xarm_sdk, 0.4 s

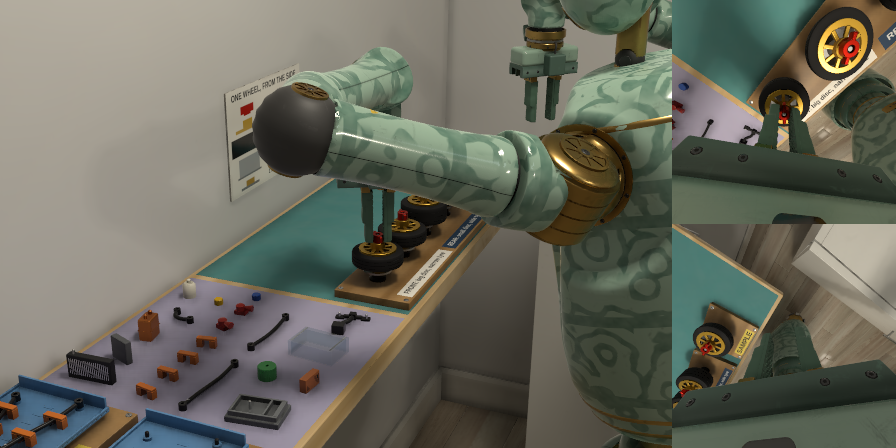R 402 -349 131, 0 0 -100, -56 -83 0, 29. L 391 194 83, 0 0 -100, -78 -63 1, 14. Camera -271 1196 558, 55 -75 -36, -81 -59 -1
right.set_servo_cartesian([401.5, -349.3, 130.7, 179.9, 0.2, -33.8])
right.set_gripper_position(222)
left.set_servo_cartesian([391.5, 194.3, 83.1, 179.7, 0.0, -51.0])
left.set_gripper_position(106)

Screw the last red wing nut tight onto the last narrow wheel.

right.set_servo_cartesian([402.0, -349.3, 130.4, 179.9, 0.2, -33.9])
left.set_servo_cartesian([391.9, 194.1, 83.7, 180.0, 0.0, -50.4])
left.set_gripper_position(260)
